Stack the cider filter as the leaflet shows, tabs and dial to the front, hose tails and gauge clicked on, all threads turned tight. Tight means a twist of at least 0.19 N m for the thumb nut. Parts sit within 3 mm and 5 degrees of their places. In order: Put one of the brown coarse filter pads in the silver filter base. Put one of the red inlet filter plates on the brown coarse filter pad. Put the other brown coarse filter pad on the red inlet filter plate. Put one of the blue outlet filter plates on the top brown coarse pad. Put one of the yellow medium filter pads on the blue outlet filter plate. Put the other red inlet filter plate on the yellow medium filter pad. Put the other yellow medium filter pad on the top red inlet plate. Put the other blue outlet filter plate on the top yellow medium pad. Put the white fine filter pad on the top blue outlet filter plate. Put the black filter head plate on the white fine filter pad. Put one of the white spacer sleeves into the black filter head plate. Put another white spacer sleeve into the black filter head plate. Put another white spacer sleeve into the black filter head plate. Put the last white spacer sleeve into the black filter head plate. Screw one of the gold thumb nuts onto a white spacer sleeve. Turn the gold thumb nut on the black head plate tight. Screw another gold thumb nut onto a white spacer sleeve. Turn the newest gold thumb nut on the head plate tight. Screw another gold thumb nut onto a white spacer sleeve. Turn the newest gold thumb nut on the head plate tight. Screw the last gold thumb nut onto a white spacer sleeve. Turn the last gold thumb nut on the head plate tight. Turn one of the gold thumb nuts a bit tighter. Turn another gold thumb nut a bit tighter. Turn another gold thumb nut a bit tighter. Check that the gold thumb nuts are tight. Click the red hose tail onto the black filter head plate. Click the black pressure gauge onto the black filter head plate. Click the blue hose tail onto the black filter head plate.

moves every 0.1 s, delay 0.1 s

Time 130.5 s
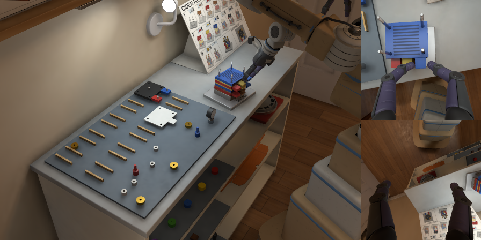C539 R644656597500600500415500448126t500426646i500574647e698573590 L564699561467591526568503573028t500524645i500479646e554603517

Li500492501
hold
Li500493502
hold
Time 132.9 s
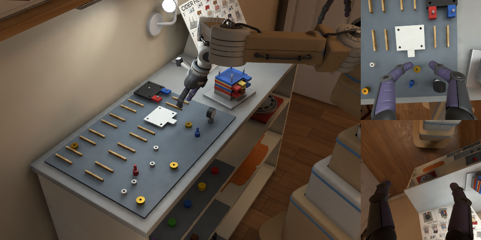C539 R643656596500600500415500448126t500426646i500574647e698573590 L500699518472594519556500583034t500526646i500475646e530612456

L480503496
L492500499
L499498500500500500500
hold
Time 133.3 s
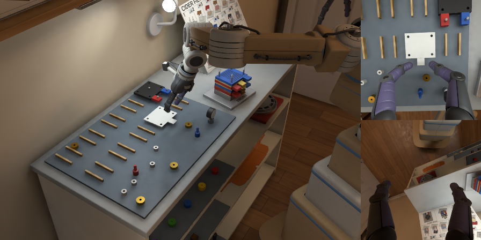C539 R643656596500600500415500448126t500426646i500574647e698573590 L494700517472594519555500584034t500526646i500475646e530613456

hold
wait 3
L503497500
hold
hold
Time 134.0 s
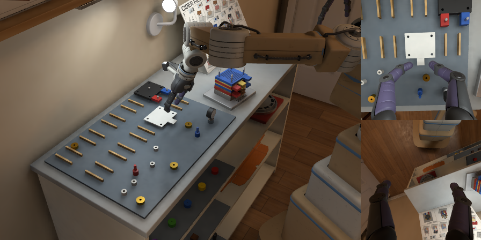C539 R643656596500600500415500448126t500426646i500574647e698573590 L494700517472594519555500584034t500526646i500475646e530613456

hold
L501504499
L500510499
L500519499
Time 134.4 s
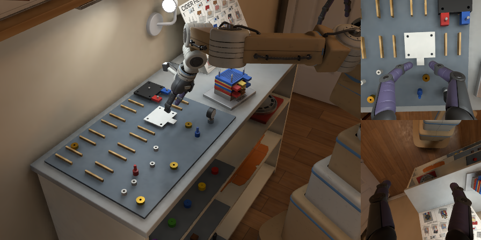C539 R643656596500600500415500448126t500426646i500574647e698573590 L494702517472594519555500584034t500526646i500475646e530613457

L500526499
L500526499
L501520499
L502513498
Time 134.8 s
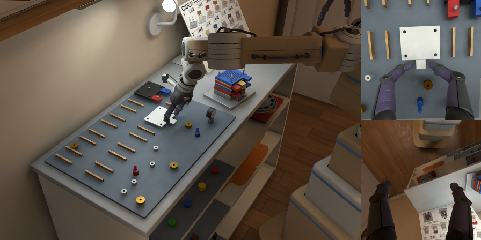C539 R643656596500600500415500448126t500426646i500574647e698573590 L494713517472594518555500584034t500526646i500475646e530617460

L502507499
L502503500
hold
hold
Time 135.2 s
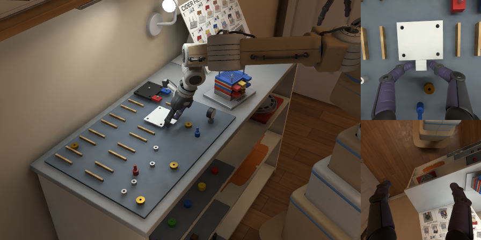C539 R643656596500600500415500448126t500426646i500574647e698573590 L494716517472594518555500584034t500526646i500475646e530619461

Lt500495500i500505500
hold
Lt500495500
Lt500495500i500505500
Lt500495500i500505500
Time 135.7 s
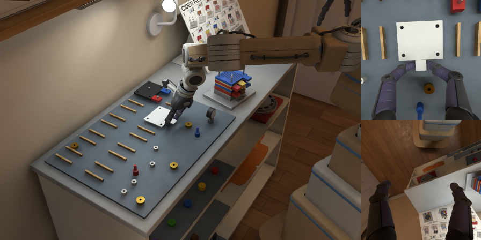C539 R643656596500600500415500448126t500426646i500574647e698573590 L494716517472594519555500584025t500521646i500479646e530619461

Lt500495500i500505500
Lt500493497i500511496
L501498499t500479489i500532483
Lt500467479i500547467
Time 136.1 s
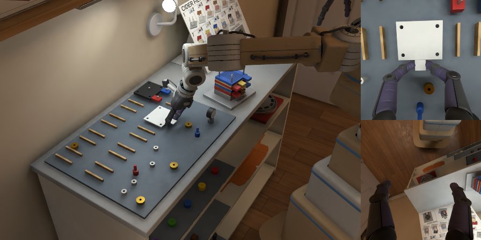C539 R643656596500600500415500448126t500426646i500574647e698573590 L494716517472594519555500584019t500517646i500481647e530619461

Lt500464477i500549463
Li500550463
hold
Lt500466479
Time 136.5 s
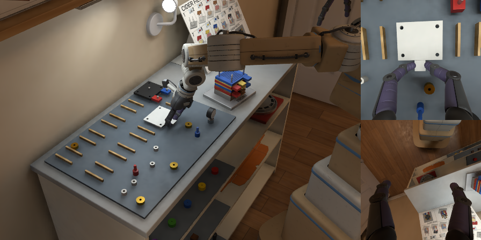C539 R643656596500600500415500448126t500426646i500574647e698573590 L494716517472594519555500584016t500515645i500482646e530619460

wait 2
L502492500
L502484500
L501473499
L503464499
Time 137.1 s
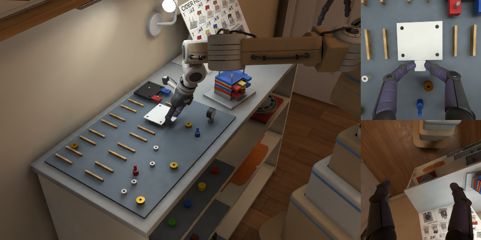C539 R643656596500600500415500448126t500426646i500574647e698573590 L494712517472594519555500584016t500515645i500482646e530618459

L510456499500501500500
L520454499500502501500
L535462498500506501500
L547475498500509501500
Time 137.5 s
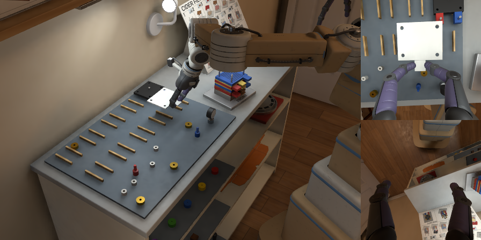C539 R643656596500600500415500448126t500426646i500574647e698573590 L500694517471593521557500582016t500515645i500482646e531613453

L554482503501510501500
L554486510501509501500
L551490520500506500500
L548493529e496482547
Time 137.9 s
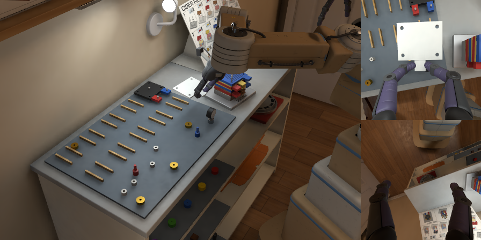C539 R644656596500600500415500448126t500426646i500574647e698573590 L522687520472592526568500574016t500515645i500482646e531611450

L545496535e501475559
L542497537e507476562
L538497536e512482559
L534497532e516482552
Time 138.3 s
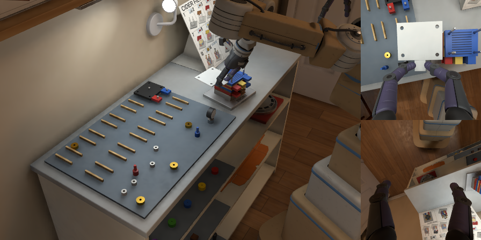C539 R643656597500600500415500448126t500426646i500574647e698573590 L540686535472593526568500573016t500515645i500482646e532602474

L525498523e515487537
L516498514
L509498506
hold
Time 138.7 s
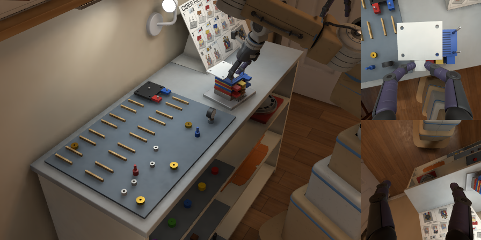C539 R644656596500600500415500448126t500426646i500574647e698573590 L549686544473593525568500573016t500515645i500482646e538596491

hold
hold
hold
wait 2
L500498499
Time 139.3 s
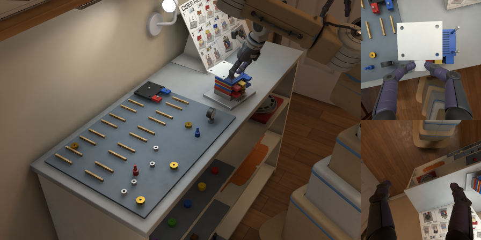C539 R643656596500600500415500448126t500426646i500574647e698573590 L549686544473593526568500573016t500515645i500482646e538596491

hold
hold
hold
L504499503
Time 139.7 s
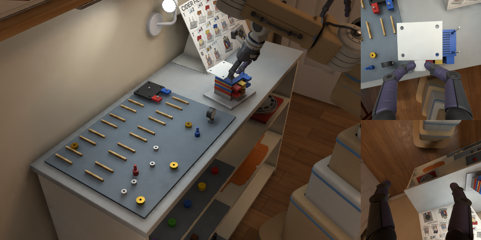C539 R643656596500600500415500448126t500426646i500574647e698573590 L549686544473593526568500573016t500515645i500482646e538596491

L507500507500500501500
L512500513499500501500i500550462
L516500518499500501500
L518501520499499501500
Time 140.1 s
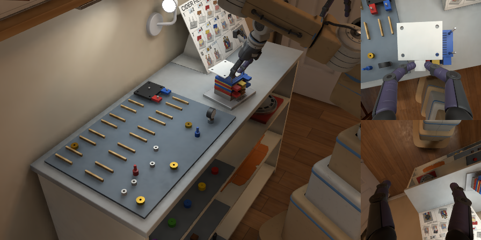C539 R643656596500600500415500448126t500426646i500574647e698573590 L551686547472593525568501573016t500515645i500482646e540596496

L517501518499499501500
L513502513499500501500
L508502508
L504504503
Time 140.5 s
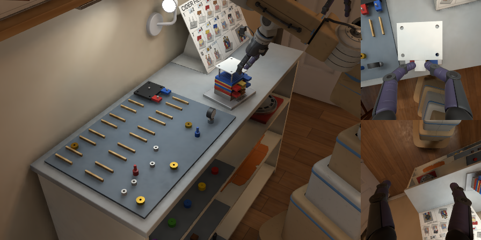C539 R644656597500600500415500448126t500426646i500574647e698573590 L558688555471593523568503574016t500515645i500482646e546596506

L502505500
hold
hold
hold
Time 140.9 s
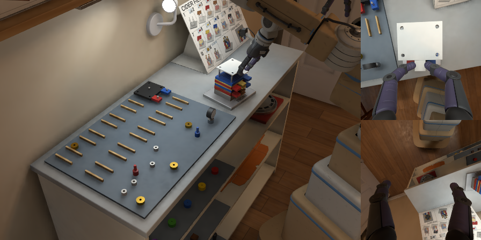C539 R644656596500600500415500448126t500426646i500574647e698573590 L559690556471593523568503573016t500515645i500482646e547598508

L500499499
L499500499
L500502499
L501505499
L501508499
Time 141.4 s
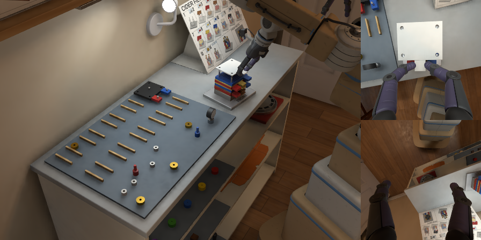C539 R644656596500600500415500448126t500426646i500574647e698573590 L558690556471593523568503573016t500515645i500482646e547598508

L501511499
L502511499
L501508499t500474486i500542474
L501504499t500491496i500516494
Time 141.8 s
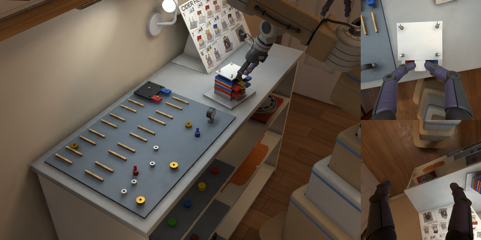C539 R644656597500600500415500448126t500426646i500574647e698573590 L558696556471593523568503573016t500515645i500482646e547602509

Lt500501500i500499500
Lt500503500i500497500
Lt500505500i500496500
Lt500509501i500496500
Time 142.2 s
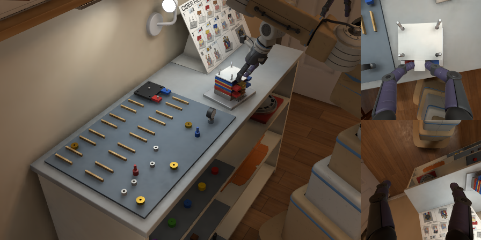C539 R644656596500600500415500448126t500426646i500574647e698573590 L558696556471593523568503573021t500516644i500479646e547603509

Lt500511502i500496500
Lt500512503i500498500
Lt500513503
Lt500510502
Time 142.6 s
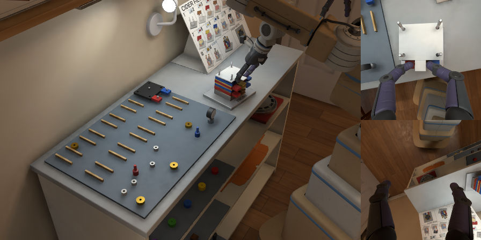C539 R643656596500600500415500448126t500426646i500574647e698573590 L558696556471593523568503573031t500522645i500475646e547603509

Lt500508502
hold
hold
L504494497t500504501
